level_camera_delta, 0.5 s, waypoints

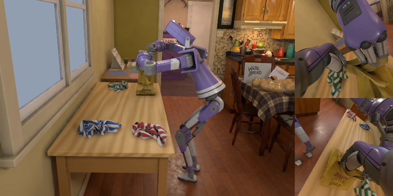R 50 435 2254, 3 99 15, -14 15 -98, 0, tips 15 43 122, 20 56 125, 4 55 125, -12 51 122. L -57 434 2252, -6 97 25, 22 25 -94, 0, tips 16 -45 122, 21 -58 125, 4 -56 124, -13 -53 122. Base. Camera 1450, 1 30 95, 100 -2 0

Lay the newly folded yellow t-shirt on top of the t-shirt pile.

R505594388526494498500t502510496i500492497m500498499r500500500 L506595388530500506500t501491497i499507497m500503499r500500500 B500500500
